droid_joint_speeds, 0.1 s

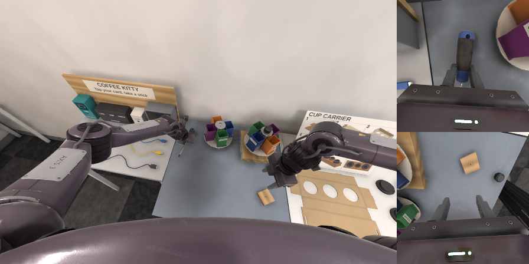R joints 98 78 -125 127 -62 -10 42, 321 -285 194, 0 11 -99, -100 -4 0, 58. L joints 64 14 -105 55 -33 -15 -77, 612 54 42, 39 -17 -91, -39 -92 1, 28. Torso joints 871. Base. Camera 129 -4 792, 58 0 -82, -1 -100 0

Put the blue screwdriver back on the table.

[-1.30, -0.10, 0.44, 0.23, 0.23, -1.18, 0.24, 0.48, -0.15, -0.17, -0.05, -0.35, 0.15, 0.12, -0.09, 0.99, -0.010, 0.000, 0.000, 0.00]
